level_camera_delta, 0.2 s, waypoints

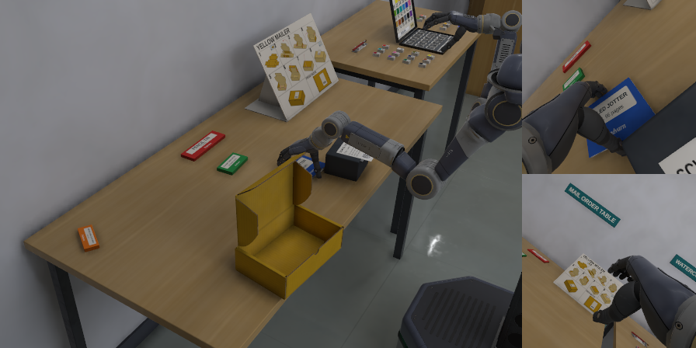R 595 713 1861, -68 71 17, -69 -70 18, 83, tips 15 -2 124, 21 96 126, 4 96 125, -12 97 122, -27 93 108. L 141 1029 1531, 0 100 0, 81 0 -59, 96, tips 15 14 123, 22 -112 120, 4 -110 121, -13 -119 116, -30 -108 100. Base. Camera 1040, 0 57 82, 100 -1 0

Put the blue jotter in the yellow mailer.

R500500500500500500501t500500500i500500500m500500500r500500500l499504498 L500500500t500498501i500506503m500507502r500505503l500500500 B500500500
